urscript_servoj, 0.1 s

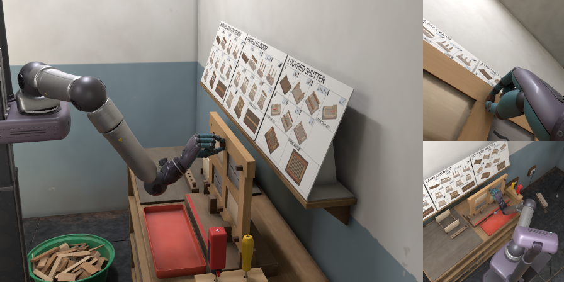R joints 65 86 29 81 -63 -94 -2, 606 -310 1093, 100 -6 -1, 1 0 100, 2, tips 15 35 124, 16 60 126, 7 43 74, -10 40 66, -21 39 59. Torso joints 839. Camera 156 -1708 1653, 27 90 -35, 96 -28 3
servoj([1.1281, 1.4975, 0.5139, 1.4131, -1.1082, -1.6431, -0.0400])
rq_move(250)
set_thumb([0.015, 0.035, 0.124])
set_index([0.016, 0.060, 0.126])
set_middle([0.007, 0.043, 0.074])
set_ring([-0.010, 0.040, 0.066])
set_little([-0.021, 0.039, 0.059])
set_torso([0.839])

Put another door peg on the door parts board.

rq_move(255)
set_thumb([0.016, 0.045, 0.121])
set_index([0.018, 0.049, 0.122])
set_middle([0.007, 0.043, 0.071])
set_ring([-0.010, 0.040, 0.063])
set_little([-0.021, 0.039, 0.056])
